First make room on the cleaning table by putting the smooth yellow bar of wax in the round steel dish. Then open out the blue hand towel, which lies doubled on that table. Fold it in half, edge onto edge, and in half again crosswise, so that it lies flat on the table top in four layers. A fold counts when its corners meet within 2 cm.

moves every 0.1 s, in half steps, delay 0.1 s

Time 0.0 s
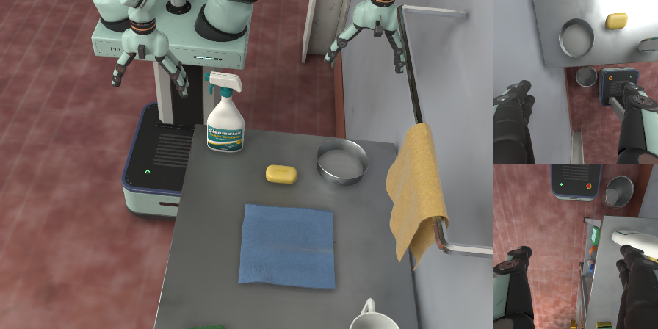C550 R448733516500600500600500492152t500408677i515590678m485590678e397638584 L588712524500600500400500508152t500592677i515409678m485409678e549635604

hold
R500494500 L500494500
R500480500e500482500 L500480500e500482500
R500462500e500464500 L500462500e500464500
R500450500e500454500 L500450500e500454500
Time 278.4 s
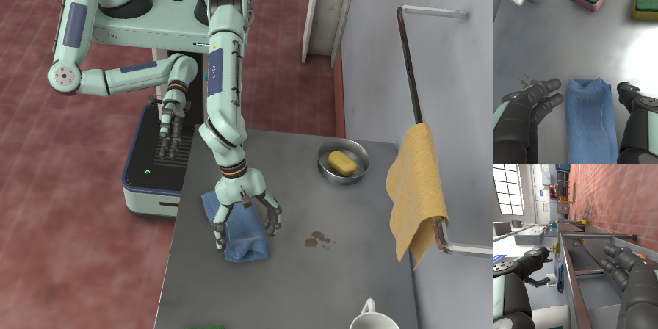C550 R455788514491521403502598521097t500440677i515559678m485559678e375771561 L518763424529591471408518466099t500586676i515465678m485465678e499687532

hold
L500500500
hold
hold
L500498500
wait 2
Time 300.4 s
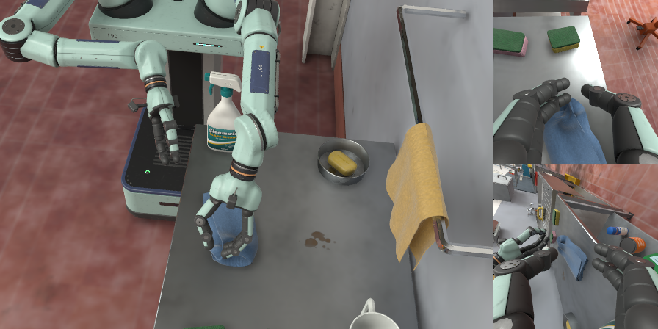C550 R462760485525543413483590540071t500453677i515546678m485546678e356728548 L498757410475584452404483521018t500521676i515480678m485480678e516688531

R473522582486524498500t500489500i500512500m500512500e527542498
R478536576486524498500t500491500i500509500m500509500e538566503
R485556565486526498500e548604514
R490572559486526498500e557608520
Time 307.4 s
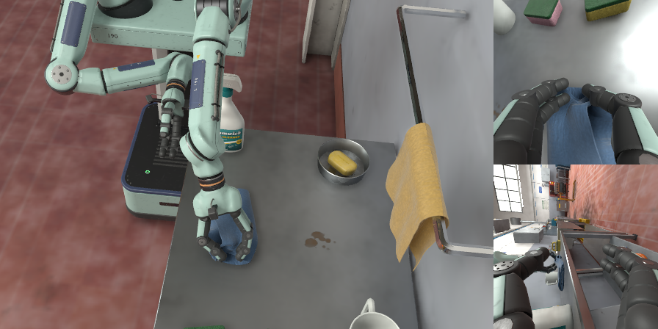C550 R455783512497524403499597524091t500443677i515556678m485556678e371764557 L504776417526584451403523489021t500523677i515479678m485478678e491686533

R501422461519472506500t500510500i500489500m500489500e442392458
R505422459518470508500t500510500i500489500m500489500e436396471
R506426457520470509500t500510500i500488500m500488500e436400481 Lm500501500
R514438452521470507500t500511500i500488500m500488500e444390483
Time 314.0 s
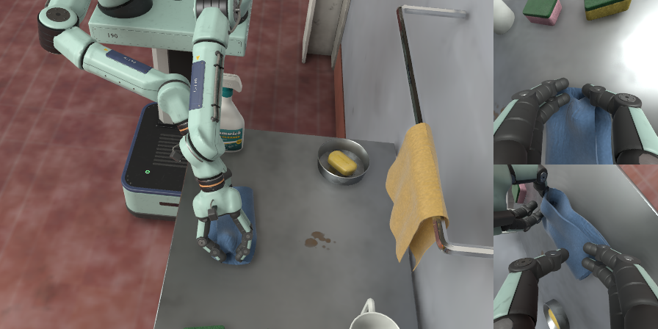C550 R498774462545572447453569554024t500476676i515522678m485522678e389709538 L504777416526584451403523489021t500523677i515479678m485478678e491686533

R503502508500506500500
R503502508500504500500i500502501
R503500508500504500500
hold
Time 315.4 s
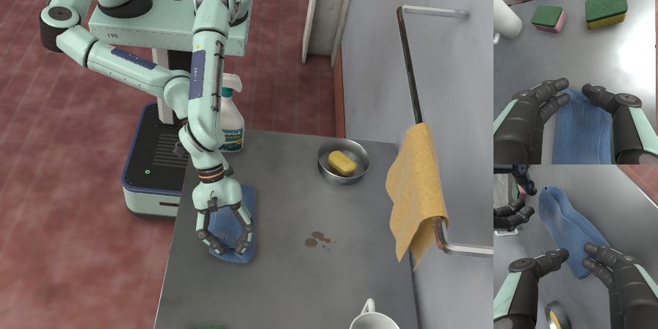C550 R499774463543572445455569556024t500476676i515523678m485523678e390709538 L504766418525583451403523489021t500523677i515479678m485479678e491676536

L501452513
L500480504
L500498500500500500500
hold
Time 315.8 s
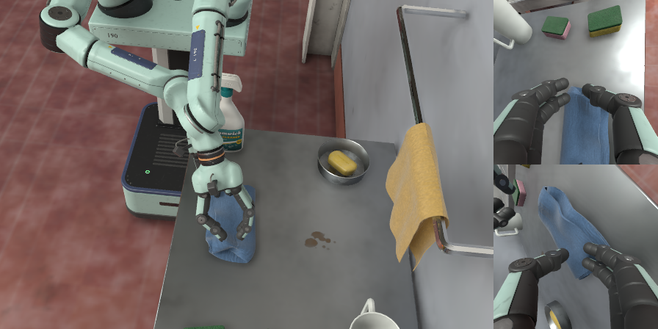C550 R499774463543572445455569556024t500476676i515523678m485523678e390709538 L504758420526583451403524489021t500523677i515479678m485479678e490671537

hold
R498482499t500497500i500504500m500505500
R493462501t500493500i500509500m500509500
R472444505t500490500i500512500m500513500
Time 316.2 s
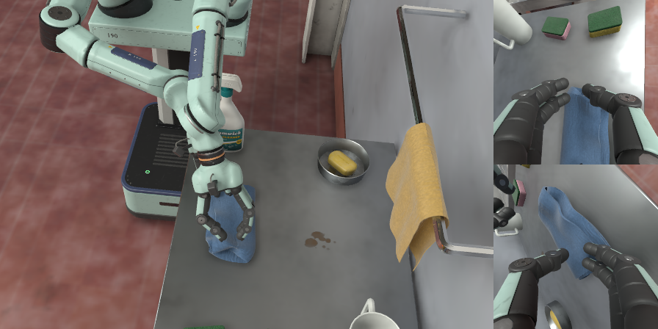C550 R499773463543572445455569556025t500476676i515523678m485524678e390708538 L504758419526583451403524489021t500523677i515479678m485479678e490671538

R445440511t500489500i500511500e442458508
R426448525494506498500t500489500i500510500m500509500e423462513
R423462543490514498500t500489500i500510500m500509500e414476518
R426482560485520496500t500489500i500509500m500509500e417520516
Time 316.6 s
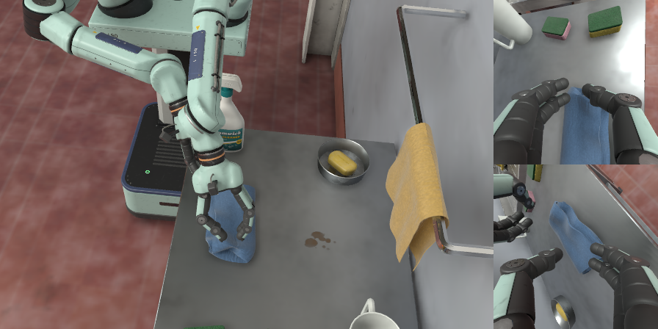C550 R487761467542570442458571556053t500462677i515538678m485537678e374699541 L504758419526583451403524489021t500523677i515479678m485479678e490671538

R433494569481526494500m500507500e428540515
R436502573477530492500t500496500i500504500e451540512
R437502575475532493500e466534509
R440504574476530494500e478538506
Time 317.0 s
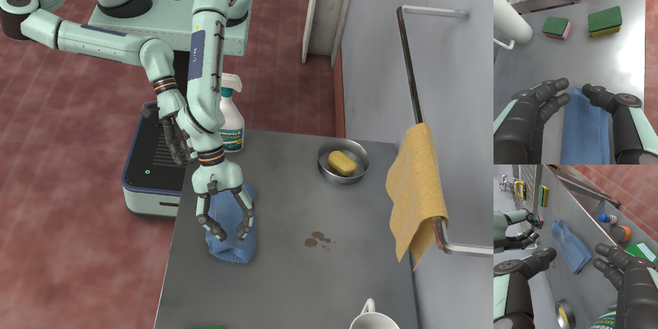C550 R472759481532559426471581552069t500453676i515545678m485545678e362706544 L504758419526583451403524489021t500523677i515479678m485479678e490671537

R443506571476530494500e490544502
R451514564479528493500e506560501
R461524560481526494500
R470532555480526496500
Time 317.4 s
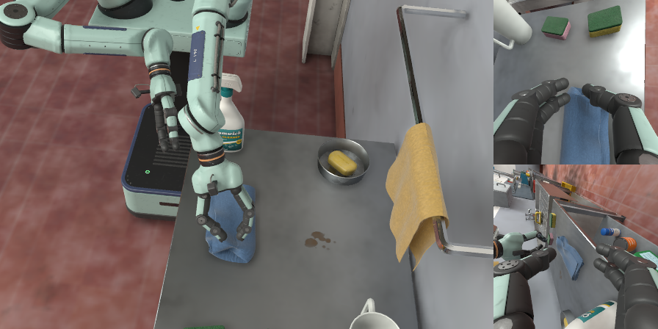C550 R460761495519545413484589543070t500453676i515545678m485545678e361717544 L504758419526583451403524489021t500523677i515479678m485479678e490671538

R478550551482524497500
R487560546482522497500
R494568545483522495500
R499574543483522495500
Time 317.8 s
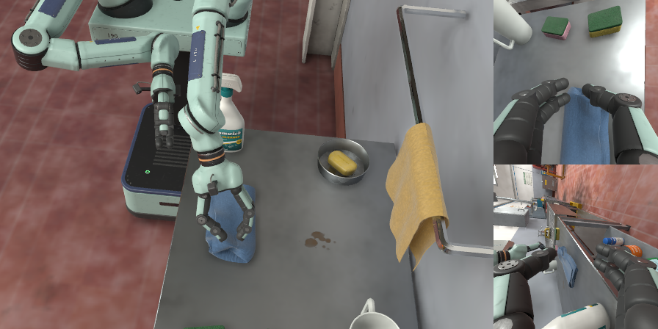C550 R456769504508535407492594534070t500453676i515545678m485545678e365734546 L504758419526583451403524489021t500523677i515479678m485479678e490671538

R502578542485522496500
R500578541484520497500
R500562535488516497500
R501532518492508499500
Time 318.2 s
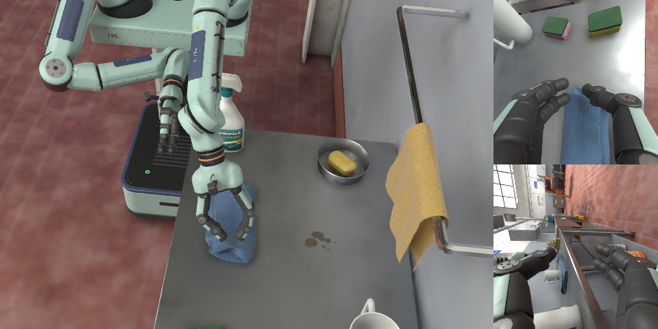C550 R455786513493522403500597522070t500453676i515545678m485545678e375767559 L504758419526583451403524489021t500523677i515479678m485479678e490671538

hold
R500500500500500500500
hold
Lt500501500i500499500m500499500
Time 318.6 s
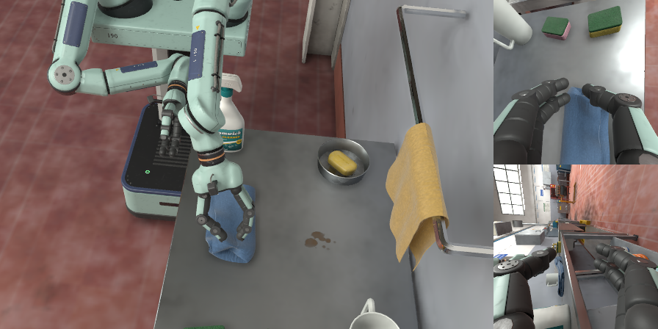C550 R455788514491520402502598520070t500453676i515545678m485545678e375769560 L504758419526583451403524489021t500523677i515479678m485479678e490671538

L501498509507500505500t500505500i500495500m500495500
L501496518514502508500t500508500i500492500m500492500
L504492526519502512500t500510500i500490500m500489500
L503494529522502514500t500511500i500489500m500489500
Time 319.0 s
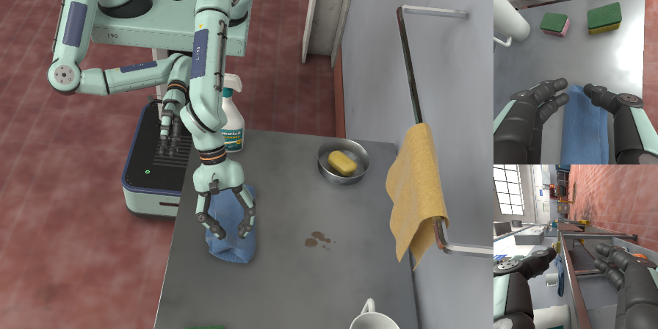C550 R455788514491521403502598521070t500453676i515545678m485545678e375769560 L504757422522587456403521491032t500528677i515473678m485473678e494670537

L501494529522502514500t500511500i500488500m500488500
L501496529522502514500t500512500i500488500m500488500
L503494529522502516500t500512500i500488500m500488500
L503494529522502516500t500512500i500488500m500488500
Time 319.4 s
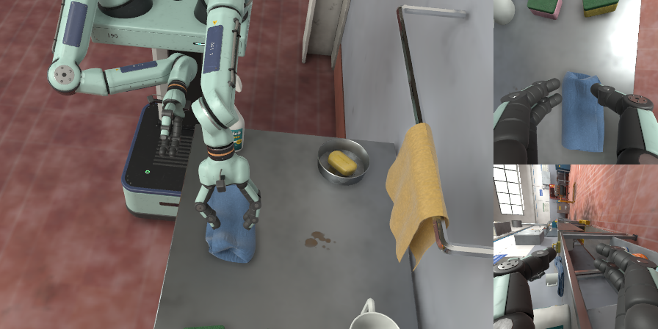C550 R455788514491521403502598521070t500453676i515545678m485545678e375769560 L504756428513594470401512495060t500542677i515460678m485460678e501672536

L502494527522502514500t500511500i500488500m500488500
L501496524520502513500t500511500i500488500m500488500
L500498515512500507500t500511500i500488500m500488500
Lt500512500i500488500m500488500
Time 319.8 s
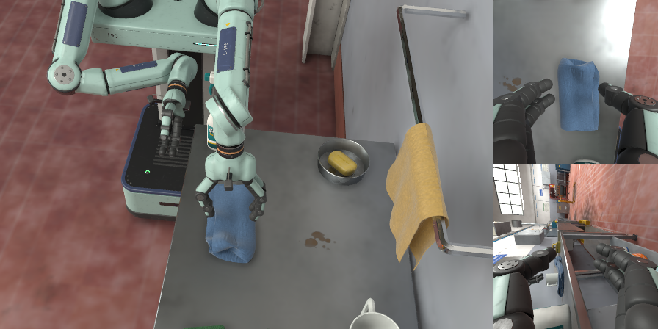C550 R455788514491521403502598521070t500453676i515545678m485545678e375769560 L504755434503599483400503498088t500556677i515446678m485445678e505677534

L498500504502500501500t500512500i500488500m500489500
Lt500511500i500489500m500489500
hold
hold
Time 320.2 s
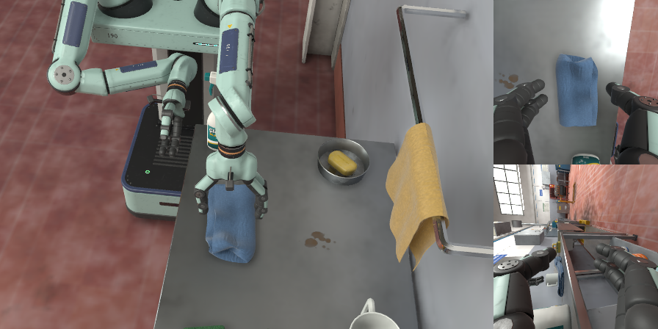C550 R455788514491521403502598521070t500453676i515545678m485545678e375769560 L504755434503599484400502498115t500570677i515432679m485432678e505678534

hold
hold
L502502494498502499500t500493499i500502499m500502499
L502504490496506498500t500489500i500505500m500506500
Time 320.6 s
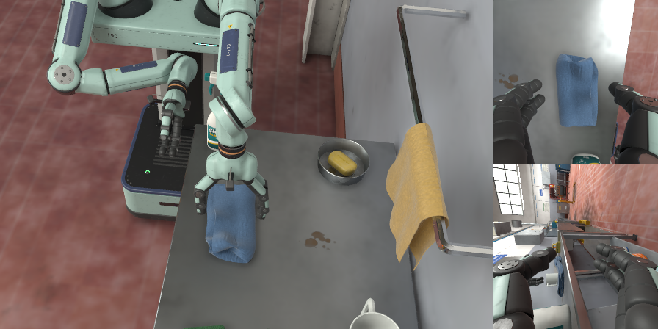C550 R455788514491521403502598521070t500453676i515545678m485545678e375769560 L504755434503599484400502498119t500572677i515430679m485429678e505678534

L502506486494510499500t500489500i500508500m500509500
L501508483492512499500t500493500i500510500m500510500
L502508481490514498500t500496500i500511500m500511500
L500508480489514500500t500497500i500511500m500511500
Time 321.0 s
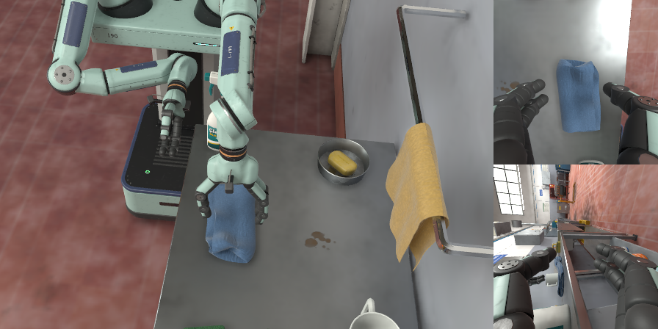C550 R455788514491521403502598521070t500453676i515545678m485545678e375769560 L505757431502598480400503505098t500560677i515439678m485439678e505678534

L501508478489514500500t500496500i500511500m500512500
L502508479489514500500t500494500i500511500m500512500
L502510479490514498500t500493500i500512500m500512500
L500510480490514498500t500492500i500512500m500512500
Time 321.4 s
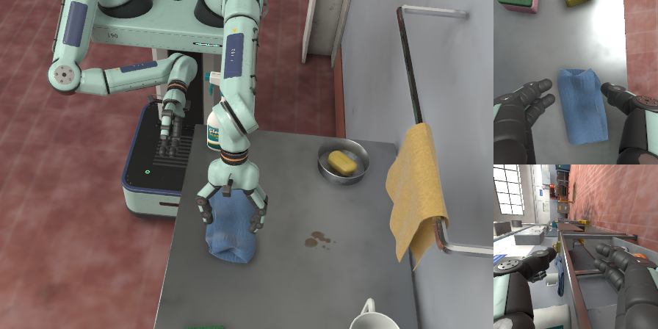C550 R455788514491521403502598521070t500453676i515545678m485545678e375769560 L505759427500596473401505515080t500555677i515452678m485453678e507678534

L500510480489514500500t500491500i500512500m500511500
L502508479489514500500t500490500i500505500m500505500
L502508479489514500500t500489500i500505500m500504500
L502510479490514498500t500498500i500501500m500501500
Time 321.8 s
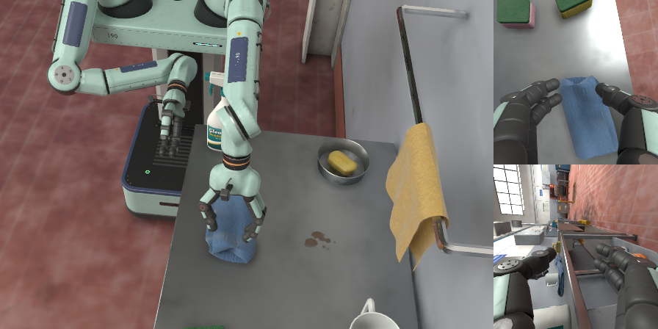C550 R455788514491521403502598521070t500453676i515545678m485545678e375769560 L505760422498594466403507524058t500544677i515463678m485464678e509679533

L502510479490514498500t500494499i500508499m500508499
L502508481491512501500t500498500i500502500m500501500
L500506485493510501500t500498500m500501500
L501504487494510499500t500490498i500506499m500505499
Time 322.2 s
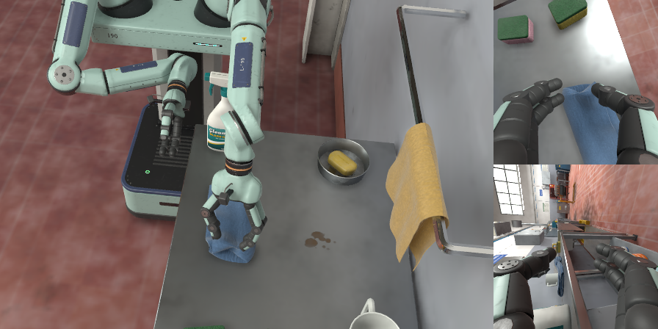C550 R455788514491521403502598521070t500453676i515545678m485545678e375769560 L505762418495592460406509533048t500538677i515467678m485468678e511681533

Lt500497500i500499500m500499500
hold
L500500500
hold
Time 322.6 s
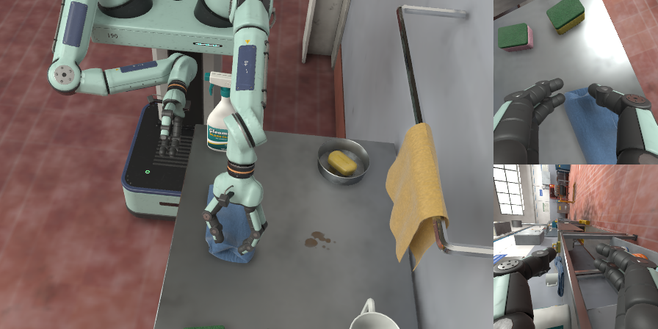C550 R455788514491521403502598521070t500453676i515545678m485545678e375769560 L505763417494591459407510536045t500535676i515467678m485467678e512682533

hold
L496522498
L494542498498498499500
L496550498
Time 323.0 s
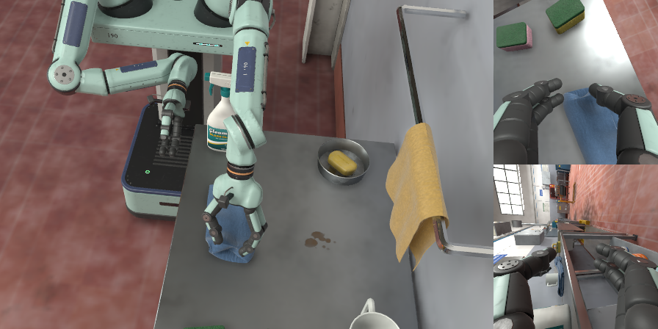C550 R455788515491521403502598521070t500453676i515545678m485545678e375769560 L505767416494591458407510535046t500535677i515466678m485466678e511684532

L498540499
L498532504
L498526504499500502500
L501514503
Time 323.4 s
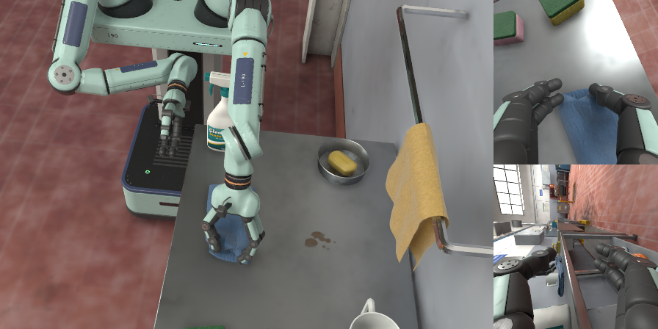C550 R455788514491521403502598521070t500453676i515545678m485545678e375769560 L504775417494591458407510535046t500535677i515466678m485466678e511687531

hold
hold
hold
L498506499t500502500i500498500m500498500
L496510498t500505500i500495500m500495500
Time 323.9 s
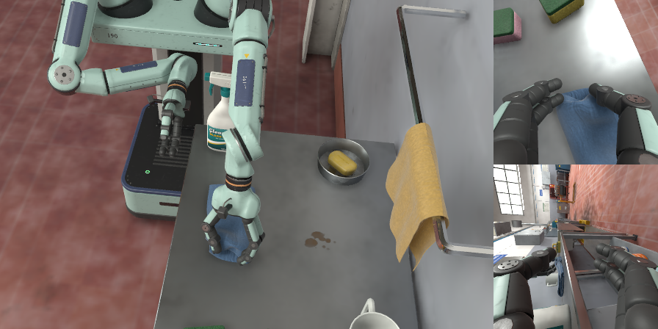C550 R455788514491521403502598521070t500453676i515545678m485545678e375769560 L505775417494590458407510535046t500535677i515466678m485466678e512687531

L494512498t500508500i500492500m500492500
L495508496
hold
L497504497
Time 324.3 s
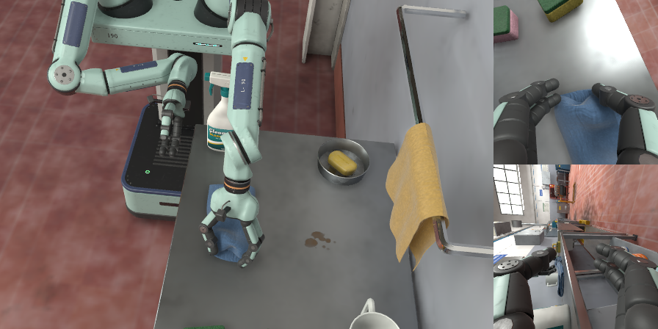C550 R455788514491521403502598521070t500453676i515545678m485545678e375769560 L504777416494590458407510535060t500542677i515459678m485459678e511689531

L495502496
hold
hold
hold
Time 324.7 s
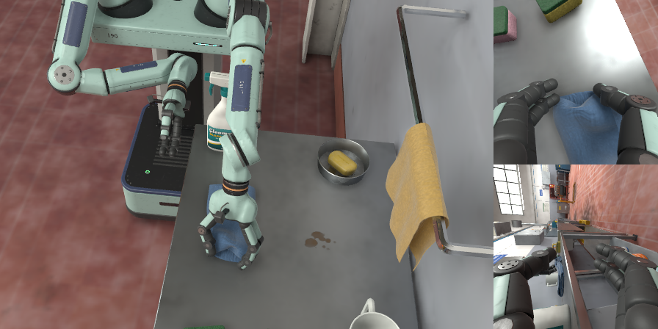C550 R455788514491521403502598521070t500453676i515545678m485545678e375769560 L503778416494590458407510535062t500543677i515459678m485459678e510690530

L500484500
L498468499
L500456500
L500458504
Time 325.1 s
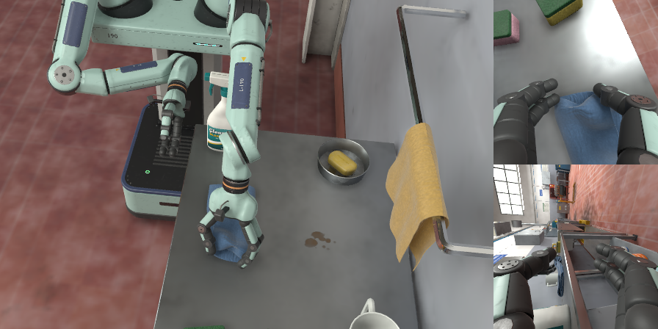C550 R455788514491521403502598521070t500453676i515545678m485545678e375769560 L503773415494590457407510535062t500543677i515459678m485459678e510687531

L502468516
L502478527502502501500
L501488522
hold
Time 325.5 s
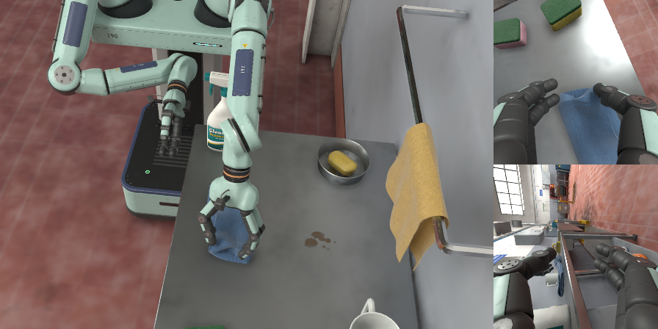C550 R455788515491521403502598520070t500453676i515545678m485545678e375769560 L503767419493590458407510536062t500543677i515459678m485459678e512679534

hold
hold
hold
L502502501t500496500i500503500m500503500
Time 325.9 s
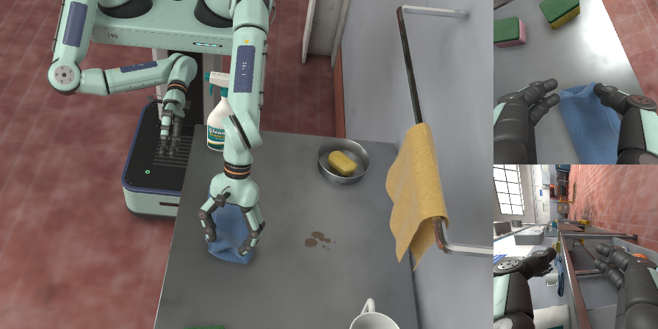C550 R455788514491521403502598521070t500453676i515545678m485545678e375769560 L503767419493591458407510536062t500543677i515459678m485459678e512679534

L503506499t500495500i500505500m500505500
L502514501t500497500i500502500m500502500
L502522501t500489498i500509499m500509499
L500532500t500499500i500502500m500502500
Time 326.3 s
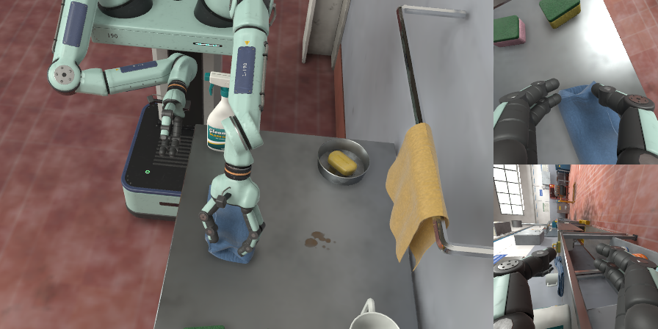C550 R455788514491521403502598521070t500453676i515545678m485545678e375769560 L504769420493591458407510536055t500539677i515462678m485462678e512680533

L500536500t500492498i500506499m500506499
L500532500500502500500t500504501i500498501m500498501
L499526502
L500516500t500506502
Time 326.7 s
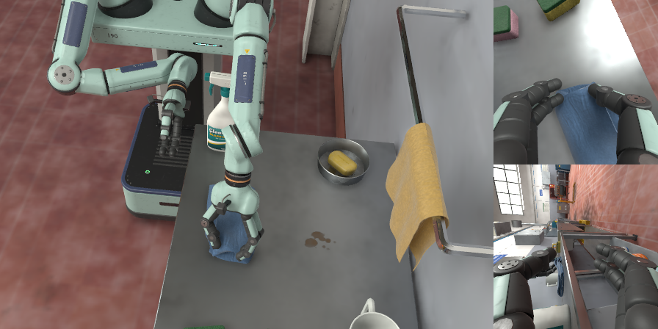C550 R455788514491521403502598521070t500453676i515545678m485545678e375769560 L504776420493591459407510536046t500535676i515466678m485466678e512684532

L500508500t500504501i500499500
Lm500499500
hold
Lt500502500
Lm500499500
hold
L500502500
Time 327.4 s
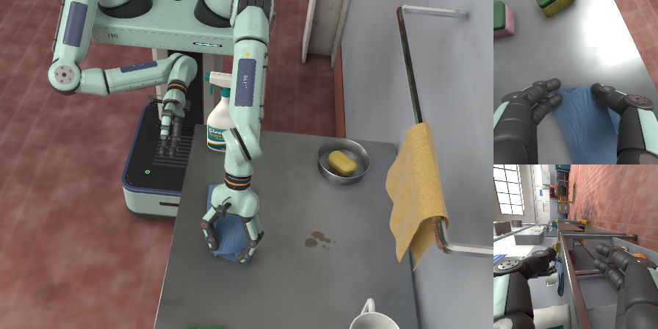C550 R455788514491521403502598521070t500453676i515545678m485545678e375769560 L504777420493591459407510537053t500539677i515464678m485464678e512684532

L500504500t500501500
hold
L500504500
Lt500501500
Lt500501500
Lt500500501m500499499
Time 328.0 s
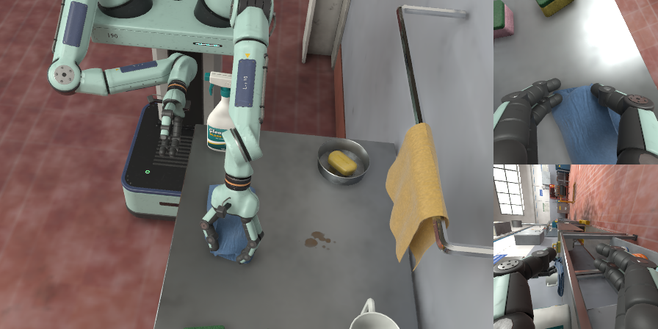C550 R455788515491521403502598521070t500453676i515545678m485545678e375769560 L504778420493591459407509537052t500538677i515464678m485463677e512684532

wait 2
L498504499500496500500t500504500i500496500m500495500
L497504497500490500500t500509500i500492500m500491501
L493504495499488502500t500512499i500492499m500489500
L492504494497486501500t500511499m500490500
L492504494497486501500t500507499i500497500m500497500
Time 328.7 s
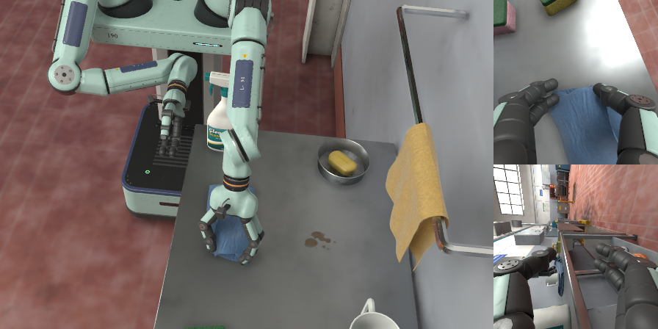C550 R455788514491521403502598521070t500453676i515545678m485545678e375769560 L503778419495591458405509530069t500547677i515457678m485454678e510685532

L493502497497488501500t500499500m500502500
L495502496500490500500t500494500i500504500m500504500
L495502496500492500500t500486499i500510499m500510499
L497502497500494500500t500479496i500516497m500515498
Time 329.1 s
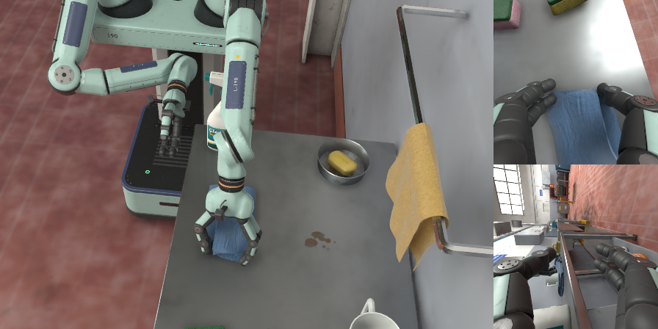C550 R455788515491521403502598521070t500453676i515545678m485545678e375769560 L502779418498590457403508522069t500547676i515457678m485454678e507686531

L498502499t500484498i500513498
L500504500t500491499m500509499
Lt500498501i500504501m500505501
Lt500501501
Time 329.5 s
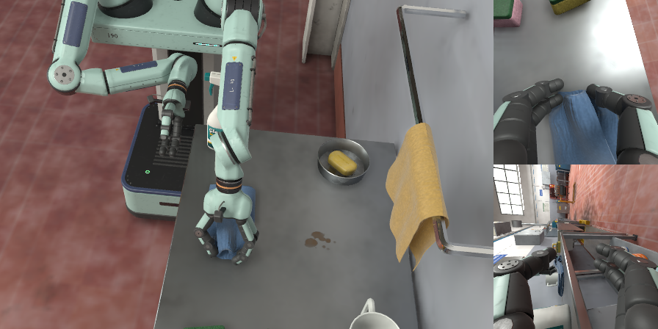C550 R455788515491521403502598521070t500453676i515545678m485545678e375769560 L501779418499590457402508520039t500530674i515471676m485465676e506687531

Lt500501501
hold
Lt500501501i500500501
Lt500502501i500499501m500501500
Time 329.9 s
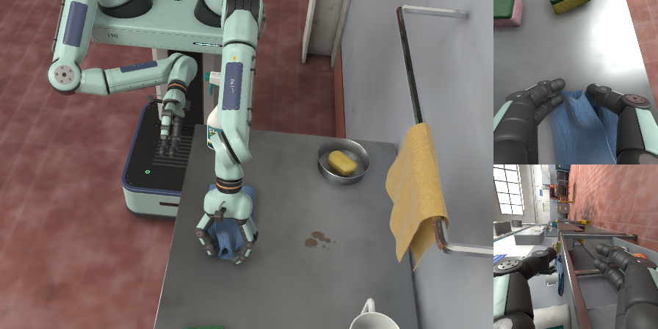C550 R455788515491521403502598521070t500453676i515545678m485545678e375769560 L502779418499590457402509520040t500532676i515472678m485467677e506687531

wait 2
Lt500518501i500486501m500484501
Lt500520501i500484501m500483501
Li500485501m500484501
Lt500507500i500487500
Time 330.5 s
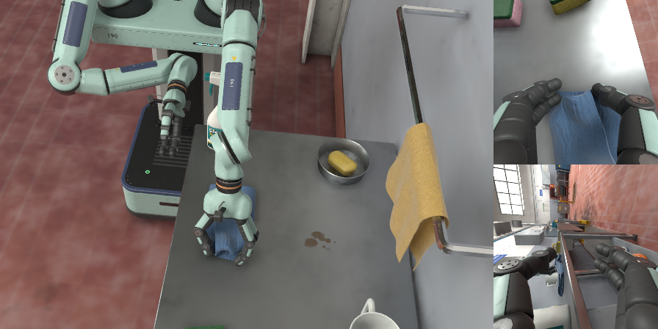C550 R455788514491521403502598521070t500453676i515545678m485545678e375769560 L501780418499590457402508520068t500548677i515460679m485455678e506687531

hold
L500498500
hold
hold
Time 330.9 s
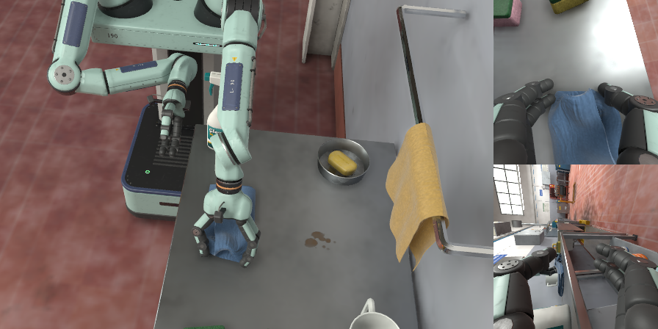C550 R455788514491521403502598521070t500453676i515545678m485545678e375769560 L502780418499590457402508520079t500552677i515450679m485450678e506687531

hold
L500478500
L500456500
L499440502
L500440504500502500500
